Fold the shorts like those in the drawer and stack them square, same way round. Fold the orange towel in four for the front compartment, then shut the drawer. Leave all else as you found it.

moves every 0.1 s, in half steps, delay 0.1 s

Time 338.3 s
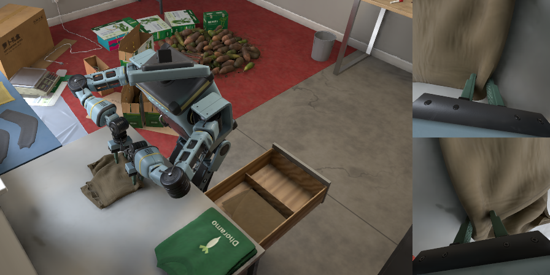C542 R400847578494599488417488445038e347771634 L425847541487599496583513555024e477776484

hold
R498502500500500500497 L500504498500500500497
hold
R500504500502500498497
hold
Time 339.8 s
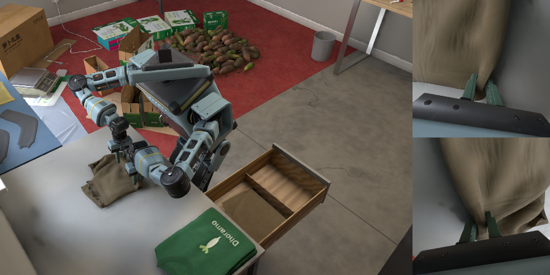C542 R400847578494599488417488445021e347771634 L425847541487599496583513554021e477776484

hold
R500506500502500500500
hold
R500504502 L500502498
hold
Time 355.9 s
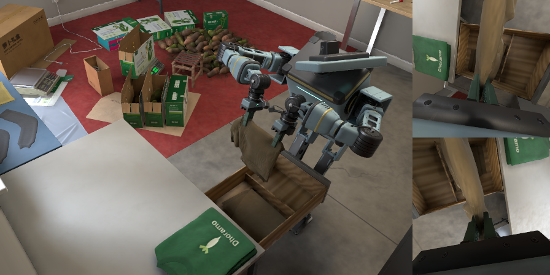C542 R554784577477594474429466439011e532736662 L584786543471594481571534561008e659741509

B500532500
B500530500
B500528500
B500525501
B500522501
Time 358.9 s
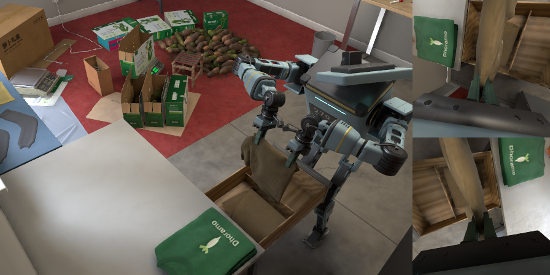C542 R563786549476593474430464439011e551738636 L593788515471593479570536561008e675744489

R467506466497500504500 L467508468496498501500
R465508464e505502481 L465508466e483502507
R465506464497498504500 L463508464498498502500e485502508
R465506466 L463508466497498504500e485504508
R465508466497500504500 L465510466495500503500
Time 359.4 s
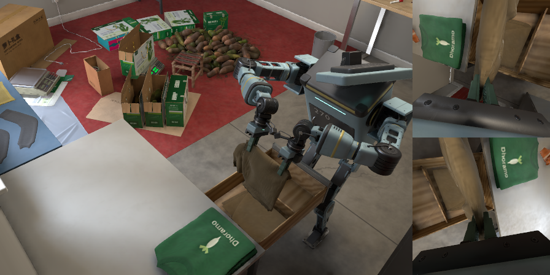C542 R554788540474592472431462439011e552740631 L584790506470593476569538561008e671745490

R463508466 L465510466
R467512466497500504500 L465514466496498501500
R469516469495500503500 L468518471
R474526474497500504500 L474526476495498503500
R479534478497500504500 L477534478
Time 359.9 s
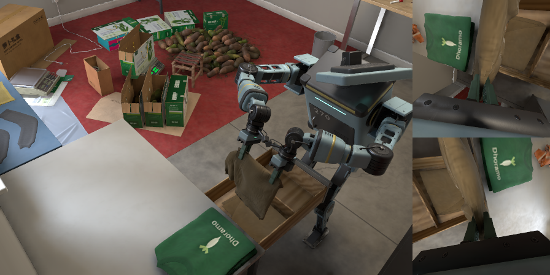C542 R545792531472591471431460440011e553744624 L575795497470592473569540561008e666748493

R484542483497500504500 L482544483
R486550488497500504500e499522492 L486552488496500501500
R487552490497500504500e501520492 L485554490495500503500e489524502
R489552490497500504500e501524492 L487554490495498503500e491524503
R489550490497500504500e501526492 L488552488e493522503
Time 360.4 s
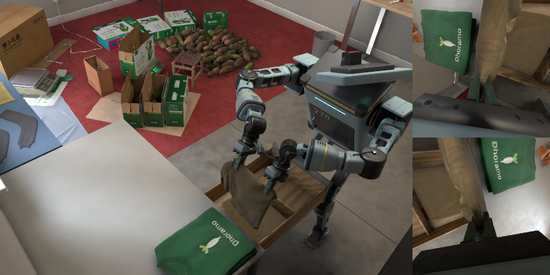C542 R541805527469590470432457440011e554750621 L570807493468590470568543559008e663755494

R489550490497500504500e502524490 L489552490498500502500
R489544490 L489546490495500503500
R491540491498500502500 L491542492
R493536493498500502500 L491538492498498502500
R493532493497500504500 L493532493
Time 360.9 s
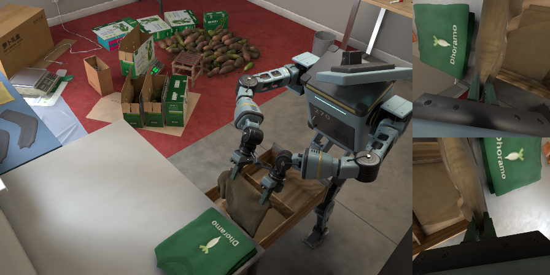C542 R538818525467589469433455441011e554756618 L568821491467589468567546559008e661761495

R493528495 L493528493498500502500
R495524495 L495526495498500502500
R494516497 L495518495
R496514497498500502500 L496514497
L498508498
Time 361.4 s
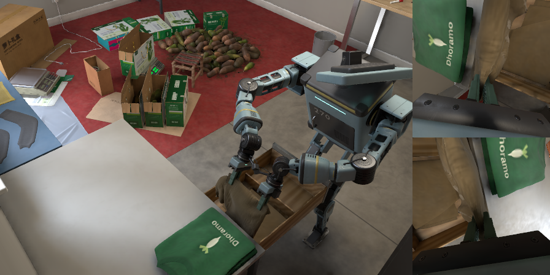C542 R537824523466589468434453441011e555761617 L566827489467588467566547558008e659765496

R500502500
L500498500
hold
hold
hold
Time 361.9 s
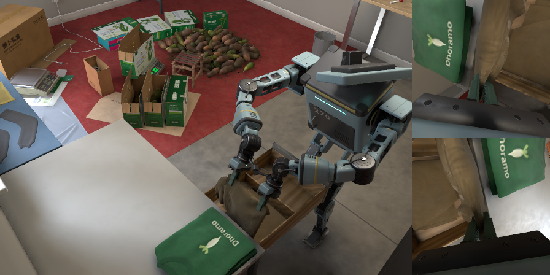C542 R537825523466588467434453442011e555762617 L566828489467588467566547558008e659766497

hold
hold
hold
hold
R500504500 L500504500
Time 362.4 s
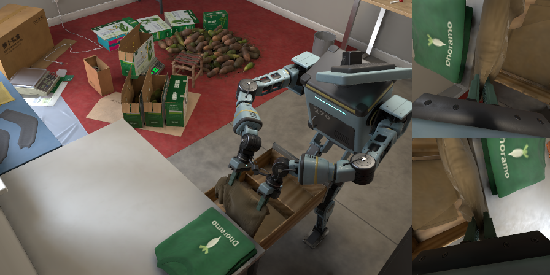C542 R537825523466588467434453442011e555762617 L566828489467588467566547558008e659766497

R502508500 L500508500
R502512500 L502514500498500500500
R502514500 L502514498
R500518500 L502518500498498502500
R502520500 L500520500498498502500
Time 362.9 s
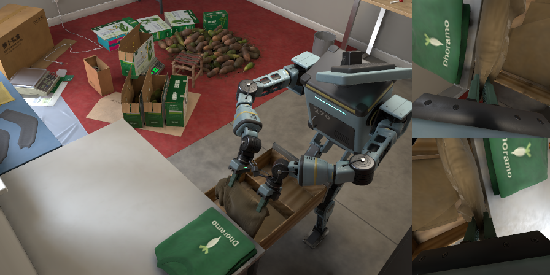C542 R537828523466588467434453442011e555763617 L566831489467588466566547558008e659767497

R502522500498500502500 L500524500
R502524500 L500524498498500500500
R500526500 L502526500
R502530500 L502528500498498502500
R502532500498500502500e503512494 L502532500496498501500
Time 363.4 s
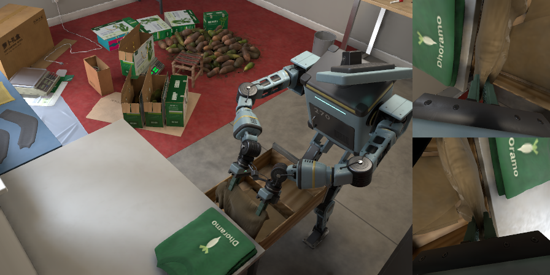C542 R537835523465588467434452442011e555767616 L566838489467588465566548558008e658771498

R502534498e503512494 L502534500
R502536500 L502536500498498500500e493514507
R504540501498500502500 L502540498498498500500e492516509
R502538500 L500538500e494518509
R504540503498498502500 L504542501496498501500
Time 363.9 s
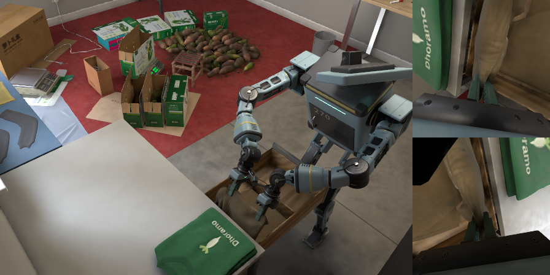C542 R538845523464587465435450443011e556771615 L567847489467587463565549558008e657775499

R509538508498498502500 L509538506496498501500
R515532510 L515530510496498501500
R521528518496500501500 L522524516496498501500
R525524522495500503500 L527522521494498501500
R528522525495500503500 L529518521494498501500
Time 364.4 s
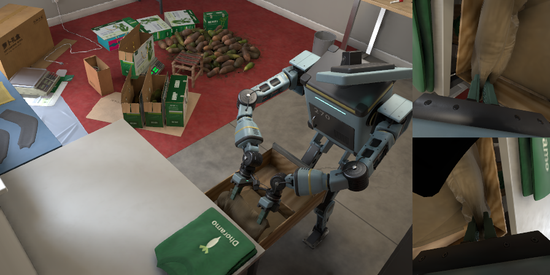C542 R542854526464586463436448444011e557776617 L571856492467585460564552557008e658780500

R530520525497500504500 L529518523494498501500
R530520525497500504500 L529520523494496501500
R530522525497498504500 L531520523494496501500
R530524527e496510514 L529518521494498501500e507506497
R528522527e496508512 L529518523496498499500e504504499
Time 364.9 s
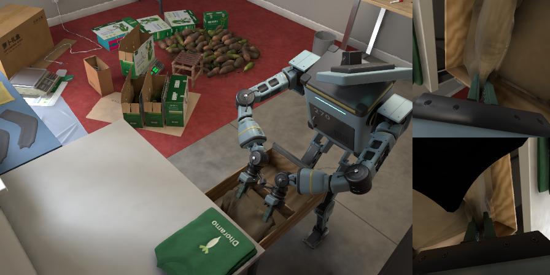C542 R550860533461583461438445445011e555780622 L579862498467583455562555555008e661783499

R526520524e496508512 L527520523498498498500
R528524525 L527522523499498496500
R528524525500500498500 L527522523499498496500
R526524524 L527522523499498496500
R526524524500500498500 L529522523
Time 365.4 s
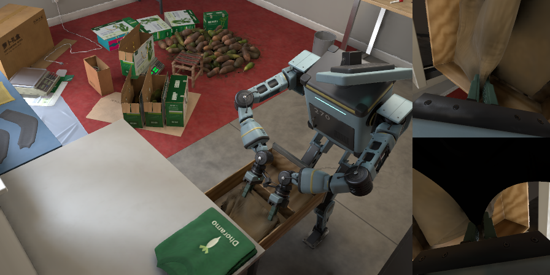C542 R557866540462584461437446445011e554783625 L586867504470583453563554555008e662786498

R527524523502500498500 L527522523498498498500
R527526523 L525522522499498496500
R523524522502500498500 L523522520501498496500
R521526520503500496500 L520522517501498496500
R518524517503500496500 L518524515501498496500
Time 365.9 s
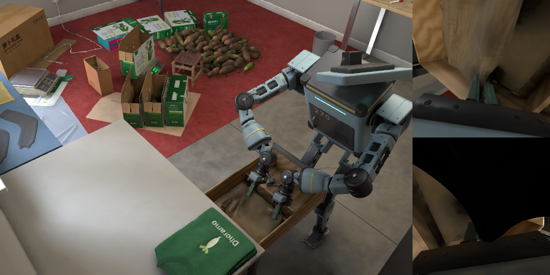C542 R564872546464585462436448444011e555788627 L592873510473584453564552556008e663790499

R516524515503500496500 L516522515501498494500
R514522514503500496500 L514520512e497504506
R514520512502500498500 L515518510503500496500
R513518510502500498500 L513518510503500496500
R513518510503500496500e503504496 L513518510503498496500
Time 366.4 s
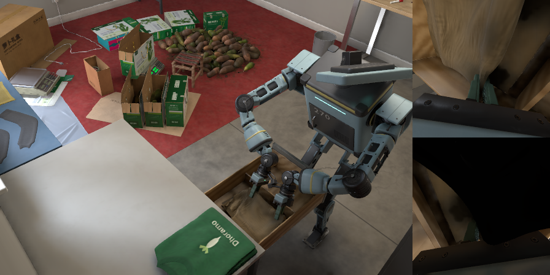C542 R568878549466587464434451443011e556791628 L596879514476586454566549557008e663792501

R511516510503500496500 L509514508501498496500
R509512508 L507510505
R507512507502498498500 L507510507501500496500
R505510505 L507510507
R505508505502500498500 L505508505502498498500
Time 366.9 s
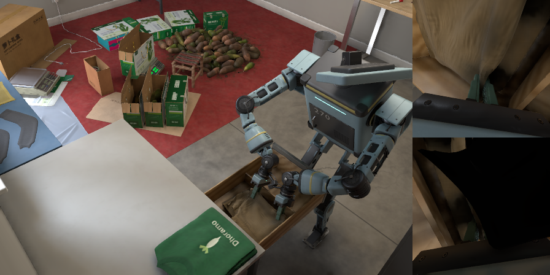C542 R571882551468589466434454441011e556793628 L599882516479587455567546558008e663795502

hold
L502502500
hold
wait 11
R499504504498500502500 L500504502498500502500
R499510508497500504500 L501508506
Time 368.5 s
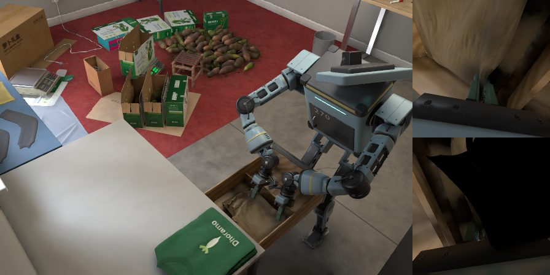C542 R571883552469589467433454441011e557794628 L599883516480587455567546559008e663795502

R500512510497500504500 L501512508497500504500
R499510508497500504500 L499510508497500504500
R499506506
L500504502
L500502500500500500500
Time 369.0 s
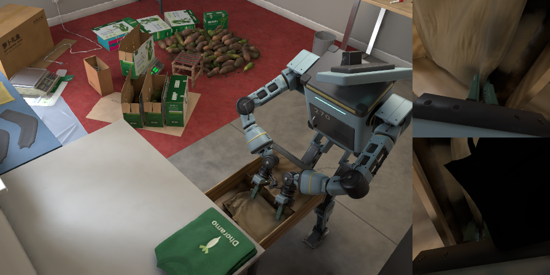C542 R571885553467587464434451442011e557796629 L599885518478586453566549558008e663797504

L500502500
hold
R500500502500500500526 L500502500502500500527
R500498502 L500500500
R500496502 L502496500
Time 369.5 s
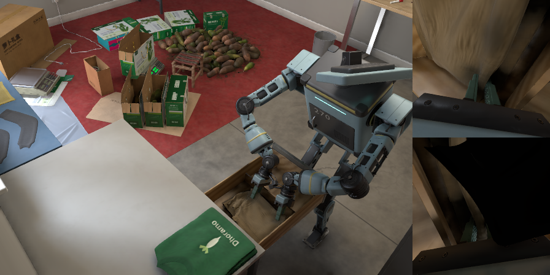C542 R571885554467587464434451442026e557796630 L599885518477586454566549558021e663797504

R500492500 L502492502
R502492500 L502494500
L500496500
hold
R500500500
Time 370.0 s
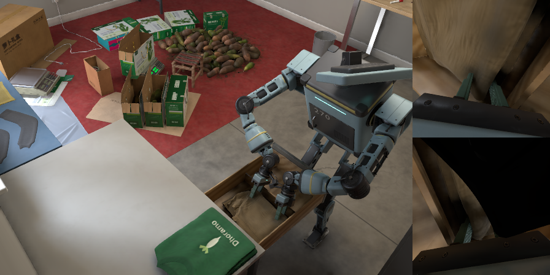C542 R571884554466587464434451442037e557795630 L600884518477586454566548558035e663797503

hold
R500498500 L500498502
R504492503502500498500 L501492504
R505486505 L505486507500500498500
R509476509502500498500 L506476511502500498500
R512470514503500496500 L507468517503500496500
R514462514503500496500 L509462520505502497500
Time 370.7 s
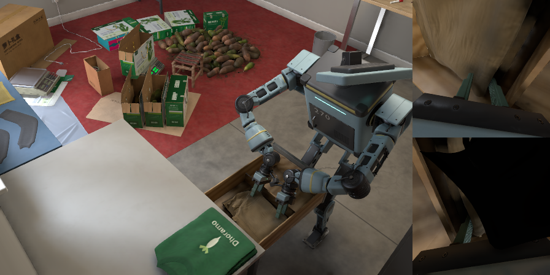C542 R572881555467588465434453442037e555793631 L600881520478586455566548558035e663795502

R514460516505500495500e487470506 L511458522507502495500e498474489
R510454512510500489500e486460500 L508454515509500491500e496466487
R503450507514500486500 L502450511514502486500
R498448502517500482500 L499450506519502483500
R496446499519500481500 L495448503521502481500
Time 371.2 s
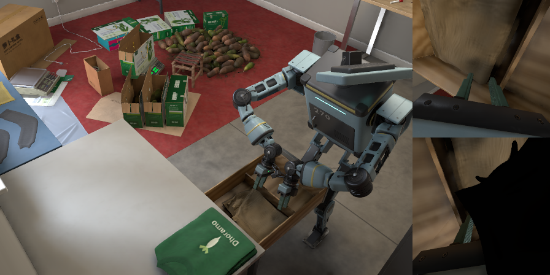C542 R575869558474592472431462439037e552785632 L602869524483591462570538561035e663788499

R496450499519500481500 L495450503521502483500
R498458500515500482500 L495456503519500485500
R498468500512500486500 L498468502514500488500
R498476500509500491500 L498476502511502492500
R500488500505500495500 L500488500
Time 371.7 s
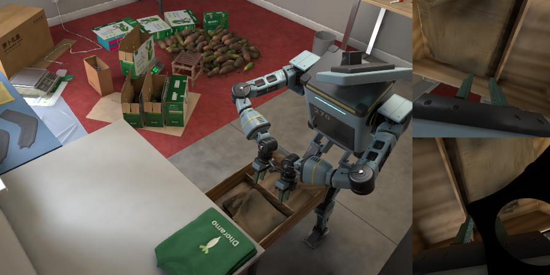C542 R574857558490598486426483435037e550776632 L601857525497597478574517565035e663781496

R500496500 L500496500
hold
hold
R500488502502500500522e498486500 L505488497502496500510
R499474506e495478503 L509474493502492500500
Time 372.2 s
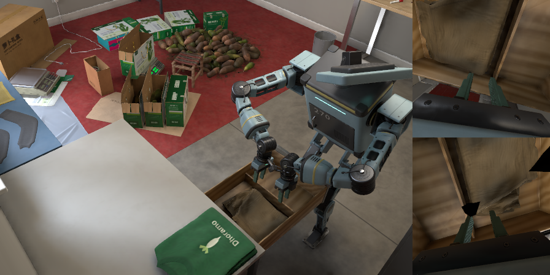C542 R574856558492599488426486434037e550775631 L601856525498598481575514565036e664781496

R500458510502500498500e492470511 L514458488504488503500
R500450514505502497500 L516450486506484503500
R499436516507502497500 L521436483510482504500e530464474
R501426520507500497500 L525426482512480502500
R498420524506500499500 L528420476510476502500
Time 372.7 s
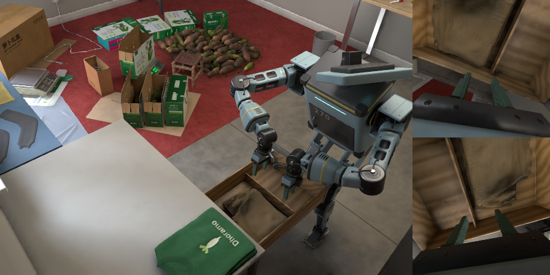C542 R574842562494599492425490434059e548767634 L605842521498599487564511576045e669775491

R497424530507502497500 L535422473510472502500
R494430538505506497500 L542430468508470501500
R493436545505510497500 L551438462506466501500
R492440551505512497500e492464551 L555442458506464499500
R492442551503512494500e495466554 L555442458506464499500e566470480
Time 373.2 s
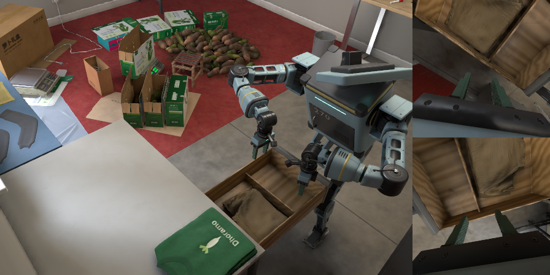C542 R572823571496600497422495438059e546758643 L616823513499600494540506591045e683766483

R492444551503510494500 L555442460504466499500e565468484
R492444549503510496500 L551444462504468501500e565472488
R493454543505508497500 L546454467504470499500
R494458536502508498500 L537460471504474499500
R496470528502506498500 L528470478504482499500
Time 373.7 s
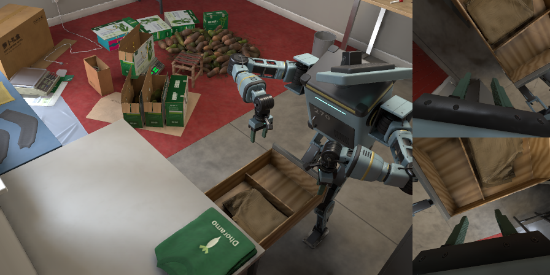C542 R570808584499600499416499445059e545750656 L630808503500600498511502599045e701759479

R497478520502504498500 L521478483502488500500
R498490510 L511488492500492500500
R499496504
hold
hold
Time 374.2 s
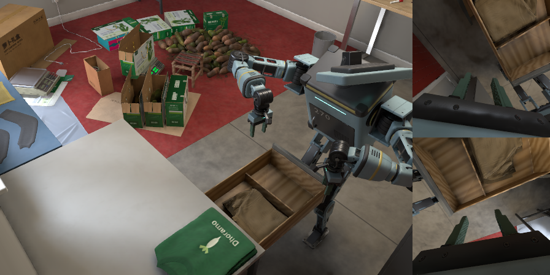C542 R570804588500600500415500448059e546748661 L633804500500600500503500600045e706758479

hold
B500498500
B500495500
B500492500
B500489500
L500500500 B499485500
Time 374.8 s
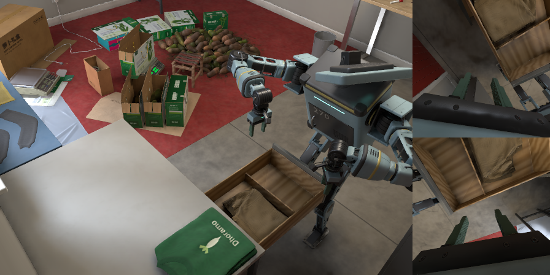C542 R569804589500600500415500448059e544748662 L632804502500600500503500600045e705758480

B499482500
B499479501
B500476501
B500474501
B499472500
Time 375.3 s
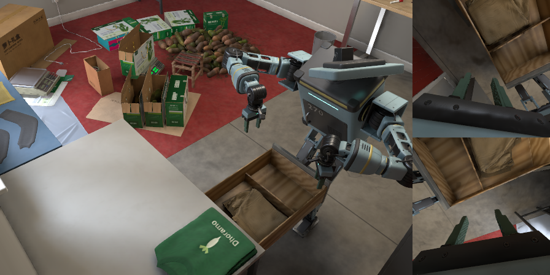C542 R563804597500600500415500448059e538748670 L626804509500600500503500600045e699758488

B499469500
B499467500
B499465501
B499464501
B499462501
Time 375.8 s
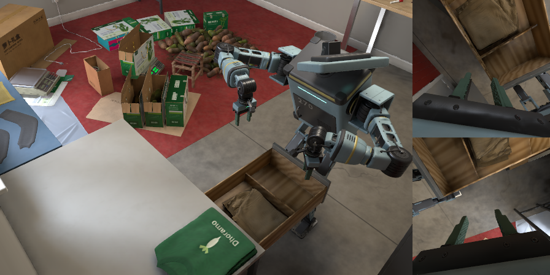C542 R552804610500600500415500447059e527748683 L616804522500600500502500600045e688758501

B499462500
B499461500
B499460501
B499460501
B499460501
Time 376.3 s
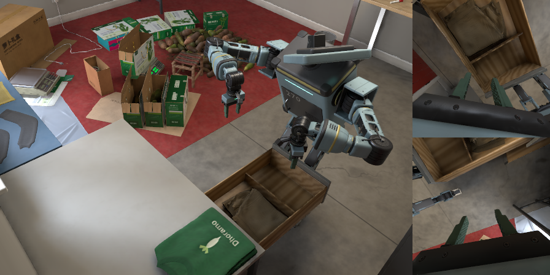C542 R539804625500600500415500447059e514748698 L603804538500600500502500600045e676758517

B499461500
B499462501
B499463501
B499463501
B499465500
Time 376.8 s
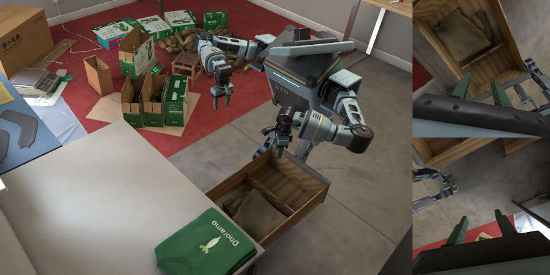C542 R525804641500600500415500447059e500748714 L590804554500600500502500600045e663758533

B499467500
B499469500
B499471501
B500474501
B500477500
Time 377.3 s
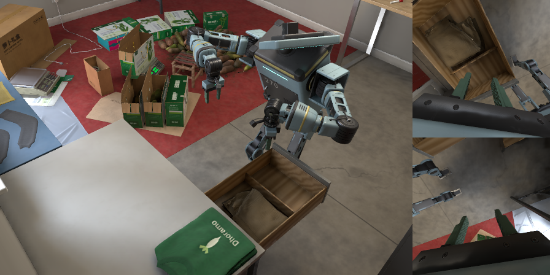C542 R514804654500600500415500447059e489748727 L578804567500600500502500600045e652758547

B499480500
R500500498 B499482500
B500485501
B500488500
B500492500
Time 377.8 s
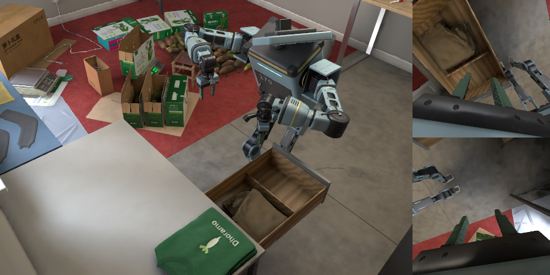C542 R507804662500600500415500447059e482748735 L572804576500600500502500600045e645758555

B500495500
B501498500
B507494500
B517487500
B528478500
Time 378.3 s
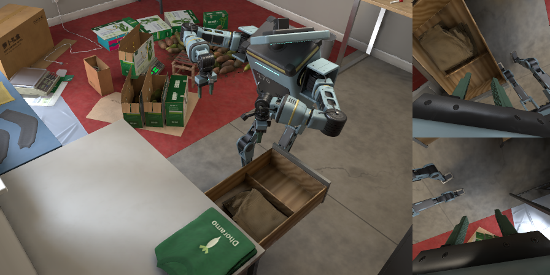C542 R505804664499600500415500447059e479748737 L570804577500600500502500600045e642758557

B536472500
B540469500
B539470500
B535473499
B528478499
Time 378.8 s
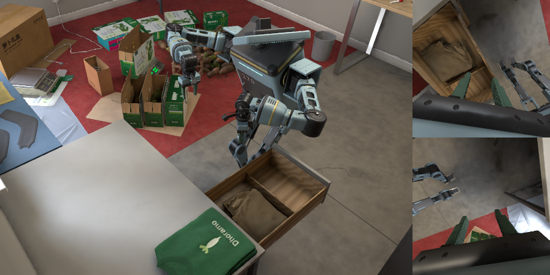C542 R481805662500600500415500447059e456748735 L546805576500600500502500600045e619758555

B518485500
B508494500
B505500500
B510503498
B519503497
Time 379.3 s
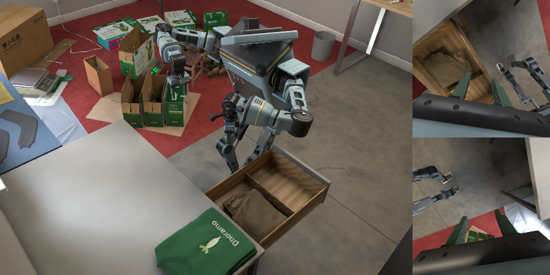C542 R470804662500600500415500447059e445748734 L534804575500600500502500600045e607758554

B528503496
B537503495
B544504493
B550505492
B556506491
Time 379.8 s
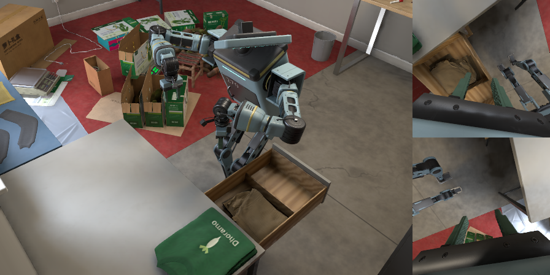C542 R459804652500600500414500448059e435748725 L522804564500600500503500600045e594758542

B561506491
B565507490
B568507490
B570507489
B571507489
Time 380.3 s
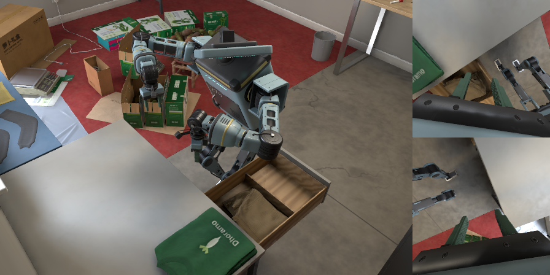C542 R435804632500600500413500451059e414748706 L494804541500600500507500600045e566758517

B571507489
B570507490
B568507490
B565507490
B562506490
